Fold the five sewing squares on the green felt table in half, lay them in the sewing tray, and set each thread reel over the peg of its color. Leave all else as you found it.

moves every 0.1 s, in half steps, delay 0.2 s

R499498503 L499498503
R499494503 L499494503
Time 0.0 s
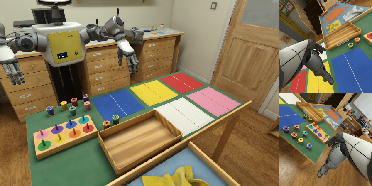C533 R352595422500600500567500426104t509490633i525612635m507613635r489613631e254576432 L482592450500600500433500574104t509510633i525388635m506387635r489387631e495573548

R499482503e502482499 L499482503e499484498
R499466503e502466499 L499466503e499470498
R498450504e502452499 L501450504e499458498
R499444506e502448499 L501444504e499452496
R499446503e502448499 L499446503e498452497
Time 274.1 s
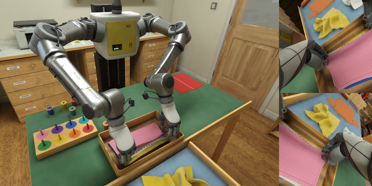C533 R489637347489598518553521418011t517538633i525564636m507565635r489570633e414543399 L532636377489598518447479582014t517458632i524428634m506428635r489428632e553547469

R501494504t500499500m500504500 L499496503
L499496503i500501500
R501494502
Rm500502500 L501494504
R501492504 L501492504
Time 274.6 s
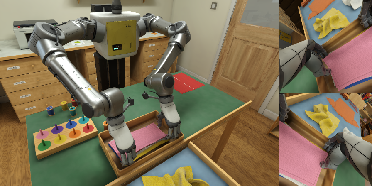C533 R489636348489598517553521418050t513518634i525584635m506583635r489584631e413542399 L532636377489598518447479582050t513483634i525416636m506416635r489416632e553547469

R501492504497500499500m500502500 L501492504497500499500
R499488503 L499490503
R499488503497500499500m500499500 L499488503497500499500
R499486503496500498500 L501486502496500498500
R501486502 L503486501496500498500e493494497
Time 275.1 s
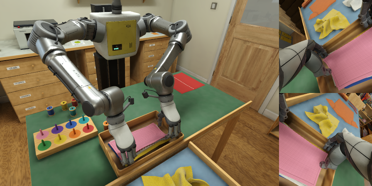C533 R489635348490598516554519418051t513518634i525584635m506585635r489584631e413541399 L532634377489598517447480583050t513483634i525417636m506416635r489416632e554546469

R504484499496500498500 L503486501496500498500
R505484497495500496500 L502484499495500496500
R505482497495500496500 L505482497495500496500
R503480498493500497500 L505482497493500497500
R503480498493500497500 L506480498493500497500
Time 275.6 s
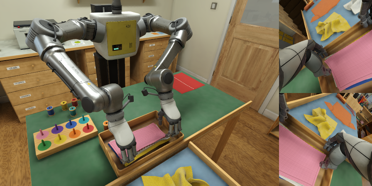C533 R490632347492599513554515417050t513518634i525584635m506584635r489584631e412539399 L532631376492599514447484583050t513483634i525417636m506416635r489416632e554543469

R503478501495500496500 L504480499493500497500
R503474501494500494500 L503476498495500496500
R501470502492500496500 L501474502494500494500
R499468506493500497500 L501468504492500496500
R497466509493500497500e494474506 L498466508493500497500
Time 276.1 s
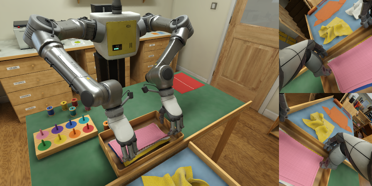C533 R491626345496600507554508416050t513518634i525584635m506584635r489584631e409534400 L533626374495600508446491584050t513483634i525417636m506416635r489416632e555539470

R494460513495500496500 L497462509493500497500
R492458517495500496500 L492460513495500496500e499472506
R487458521496500498500 L491458518495500496500e500466507
R487460523496500498500 L488462522
R488466525 L488466522
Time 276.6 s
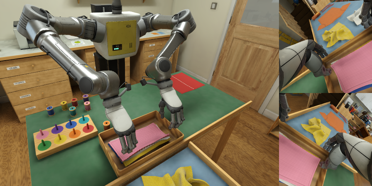C533 R490618347499600502555502416050t513518634i525584635m506584635r489584631e406528402 L533618375498600502446497584050t513483634i525417636m506416635r489416632e557533472

R489472524 L490472521499500498500
R489478519500500500500 L491480518
R489486517 L493488514500500500500
L497494509
R499496506
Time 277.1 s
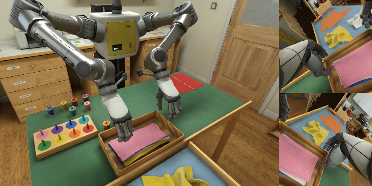C533 R486610352500600500555500416050t513518634i525584635m506584635r489584631e400522405 L530610380500600500446500584050t513483634i525417636m506416635r489416632e559525475

hold
hold
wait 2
R502496506
R504496507 L502498503
hold
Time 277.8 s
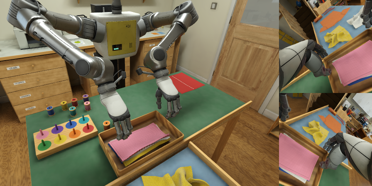C533 R485609353500600500555500416050t513518634i525584635m506584635r489584631e399521405 L529609381500600500446500584050t513483634i525417636m506416635r489416632e559525475

hold
R499498503
hold
B500503500
B498512500
B496524499
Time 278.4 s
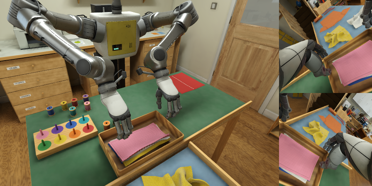C533 R486609353500600500555500416050t513518634i525584635m506584635r489584631e399521405 L529609381500600501446500584050t513483634i525417636m506416635r489416632e559525475

B494537499
B492547499
B490556499
B489562499
B489565499
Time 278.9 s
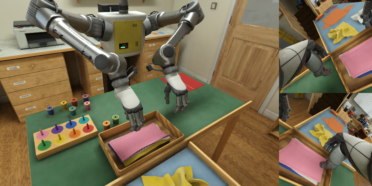C533 R501609367500600500554500416050t513518634i525584635m506584635r489584631e414521420 L545609395500600500446500584050t513483634i525417636m506416635r489416632e575525489

L499498503 B489564499
B490562499
B491556499
B492548500
B493537500
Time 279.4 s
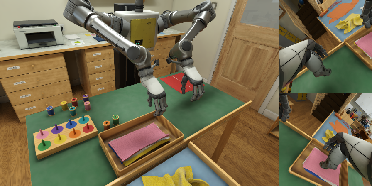C533 R523609388500600500554500416050t513518634i525584635m506584635r489584631e434521438 L566609415500600500447500585050t513483634i525417636m506416635r489416632e594525507

B496525500
B498512500
hold
hold
hold
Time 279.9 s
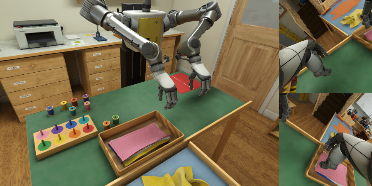C533 R533609397500600500554500416050t513518634i525584635m506584635r489584631e446521450 L577609425500600500447500585050t513483634i525417636m506416635r489416632e607525518

hold
hold
hold
hold
hold
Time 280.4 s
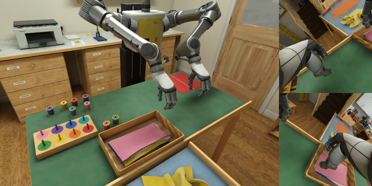C533 R533609397500600500554500416050t513518634i525584635m506584635r489584631e446521450 L577609425500600500447500585050t513483634i525417636m506416635r489416632e607525518

R501498516500504500500 L504498509500504500500
R503498529500508500500 L512498518500508500500
R506496544498514501500 L519498528498512501500
R504498557498518501500 L522500533498516501500
R506500570500520500500 L526500538500520500500
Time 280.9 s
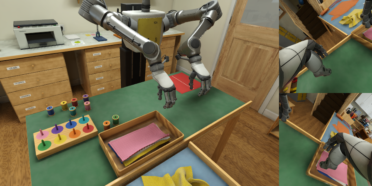C533 R533609402501600500549500413050t513518634i525584635m506584635r489584631e447519450 L578609427500600500451500587050t513483634i525417636m506416635r489416632e611524521

R507502579501524502500 L528500542500524500500
R510500580499524503500 L527500540500524500500e545494535
R511500582499524503500 L527500540501524502500e542494534
R512500583501524502500 L524500539501524502500e539496534
R512502583501524502500 L522502540501524502500
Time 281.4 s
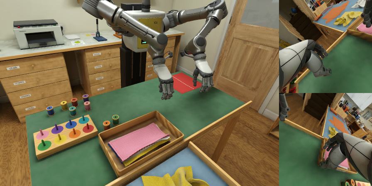C533 R535610419501600499533499405050t513518634i525584635m506584635r489584631e450515451 L584610436501600500468500595050t513483634i525417636m506416635r489416632e621523528

R514502582501524502500 L521502539500524500500
R514500582501524502500e568490501 L521500539500524500500
R515502584501524502500 L521500539501524502500
R517502583501524502500 L521500539501522502500
R518502582501524502500 L518502538500522500500
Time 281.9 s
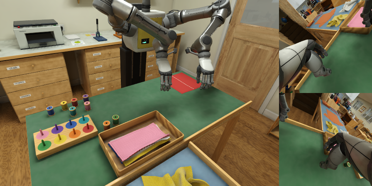C533 R538610439501600500511499401050t513518634i525584635m506584635r489584631e462511451 L590610445500600500490500599050t513483634i525417636m506416635r489416632e632521538

R518502582501522502500 L517502537500524500500
R518502582501522502500 L514500536501524502500
R518502582501524502500 L514500536501522502500e512484526
R518502582501524502500 L513502537500522500500
R520504580501522502500 L513504537500524500500
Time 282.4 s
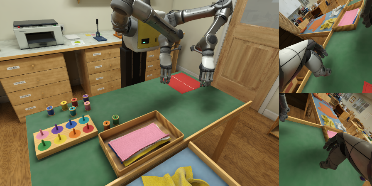C533 R543611460501600500490500401050t513518634i525584635m506584635r489584631e481511452 L595611455500600500511500599050t513483634i525417636m506416635r489416632e639520547

R522510579501522502500 L511508538500524500500
R522514577501522502500 L510512537500522500500
R522514577500522500500e584522528 L509514535501522502500
R522514577500522500500e580526531 L507514536501522502500
R522514577500524500500e576530531 L506512537500522500500
